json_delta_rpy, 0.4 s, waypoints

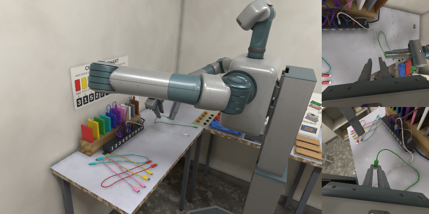R 467 -136 119, -1 64 -77, 81 -45 -39, 15. L 483 -13 190, 3 -52 -85, 0 -85 52, 26. Base. Camera -51 961 733, 44 -80 -41, -86 -50 6

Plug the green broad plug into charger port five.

{"right": {"position": {"x": 52.5, "y": 64.2, "z": 17.4}, "rotation": {"roll": 14.5, "pitch": -15.9, "yaw": 10.4}, "grip": 0.00}, "left": {"position": {"x": 14.5, "y": -21.4, "z": -19.8}, "rotation": {"roll": -3.1, "pitch": 1.6, "yaw": -0.6}}, "base": {"forward": 0.0, "left": -0.1, "turn_left": 0.0}}
